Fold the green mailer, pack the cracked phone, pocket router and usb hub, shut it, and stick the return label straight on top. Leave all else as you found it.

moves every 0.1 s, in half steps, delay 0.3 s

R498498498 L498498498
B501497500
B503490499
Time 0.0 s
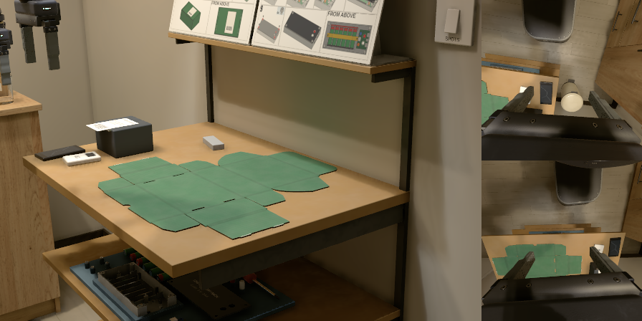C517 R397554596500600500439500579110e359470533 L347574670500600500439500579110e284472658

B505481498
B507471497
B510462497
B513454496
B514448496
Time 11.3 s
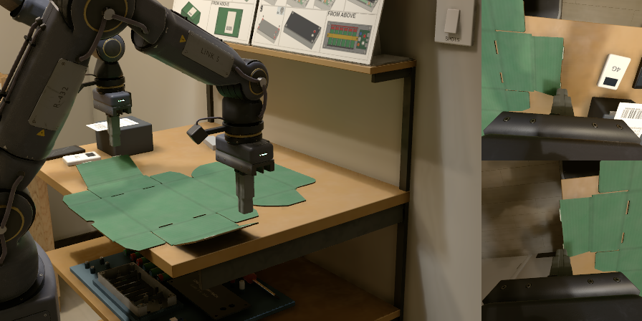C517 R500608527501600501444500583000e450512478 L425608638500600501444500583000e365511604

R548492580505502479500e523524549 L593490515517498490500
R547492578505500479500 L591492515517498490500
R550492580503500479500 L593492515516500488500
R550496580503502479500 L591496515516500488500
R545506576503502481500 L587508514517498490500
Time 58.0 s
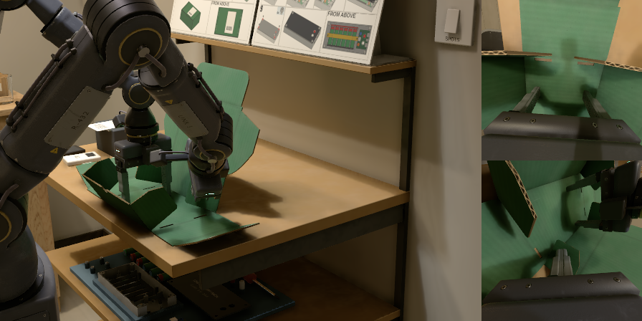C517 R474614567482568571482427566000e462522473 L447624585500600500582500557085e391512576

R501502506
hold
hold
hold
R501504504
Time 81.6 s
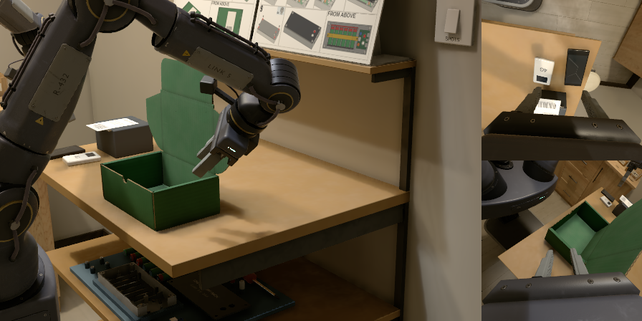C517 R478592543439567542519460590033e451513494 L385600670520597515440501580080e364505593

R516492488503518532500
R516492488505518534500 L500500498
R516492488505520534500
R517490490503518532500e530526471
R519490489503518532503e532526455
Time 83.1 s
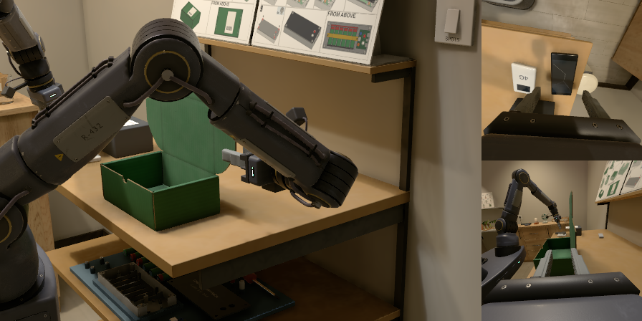C517 R496584543440500580580503560036e474535479 L381610676520597515440500580083e368510601

R498498500
hold
hold
hold
hold
L496498499
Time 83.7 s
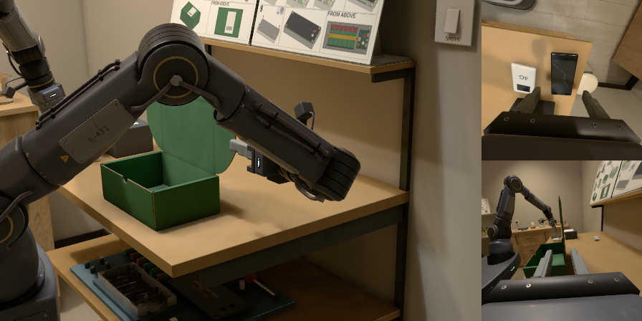C517 R498584548440500580580504560036e474535481 L381611676520597515440500580083e368510602

hold
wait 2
L502520502500498500500
L505540503
L505550505500498500500
L505546503
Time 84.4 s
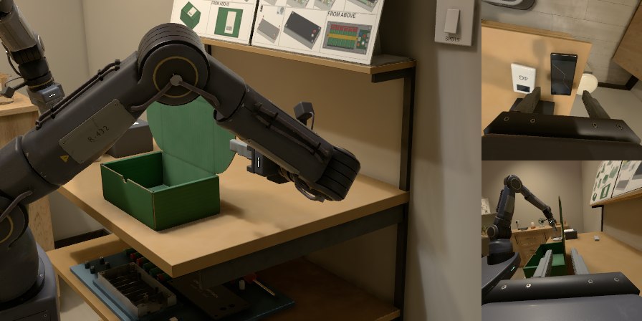C517 R498584548440500580580504560036e474535481 L381611676521597515440500580083e368510601

L502536502502498500500
L500524500
L498510498
hold
hold
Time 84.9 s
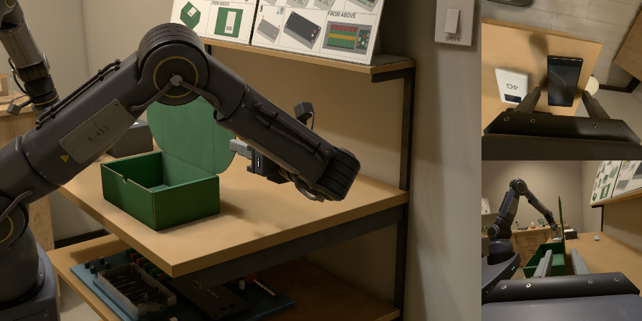C517 R498584548440500580580504560036e474535481 L382623677520597516438500579083e372515608

L500500500500500500460
L500500500500500500460
L498498500500500500460
L498498498
L498498498500500498460
L500498498500500498460
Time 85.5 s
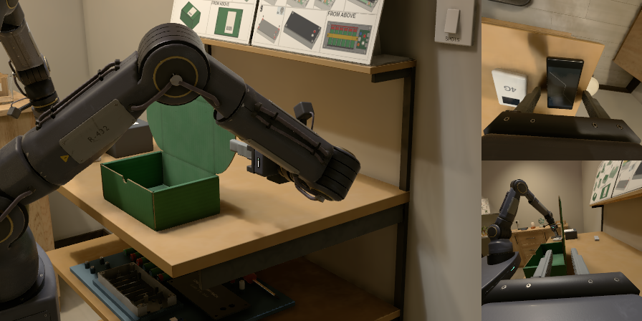C517 R498584548440500580580504560036e474535481 L382623677520597516438500579082e372515608

L500500500500500500490
L498500500500500500490
L498498498500500500490
L498498498
hold
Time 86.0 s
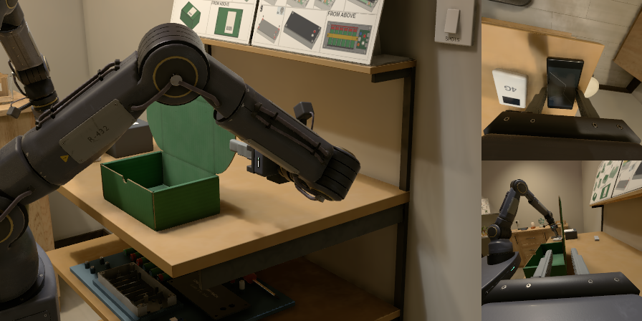C517 R498584548440500580580504560036e474535481 L382623677520597516438500579057e372515608

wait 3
L497474496
L497446492e492478471
L508432473e489468449
L523432448
L539448430498502502500
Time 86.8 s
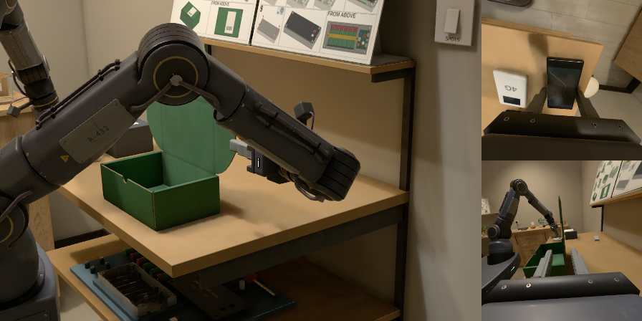C517 R498584548440500580580504560036e474535481 L382622677520597516438500579057e371514607

L551464418496502503500
L557476415497502505500e507478432
L558478413e511482432
L558478413498500502500e511486432
L556476413496500503500e511492432
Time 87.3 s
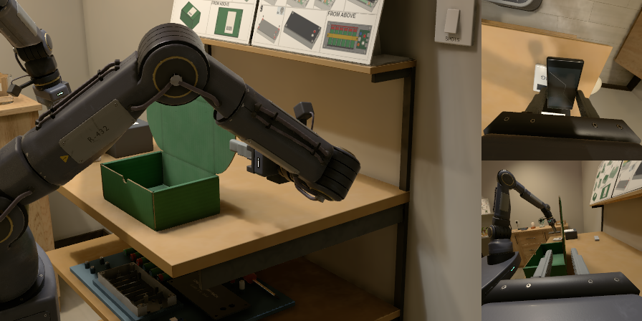C517 R498584548440500580580504560036e474536481 L389607663519597515439500579057e367505591

L557476417496502503500e513496434
L557476415496502503500e515498431
L558476413
L557478415498502502500
L559478417498502502500
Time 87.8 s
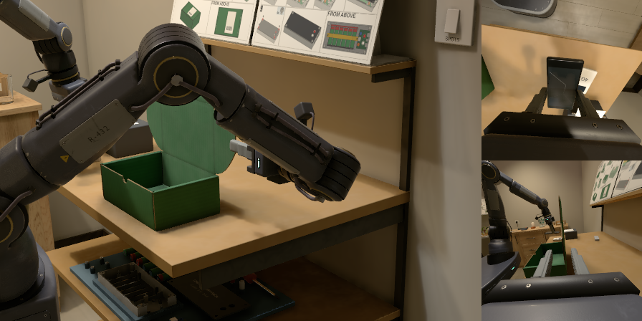C517 R498584548440500580580504560036e474536481 L405601641517598513439500580057e369502572

L559480417
L561484421500502498500
L568488422501502496500e516516443
L572490425503502493500e520520445
L573494429503502493500e519520451
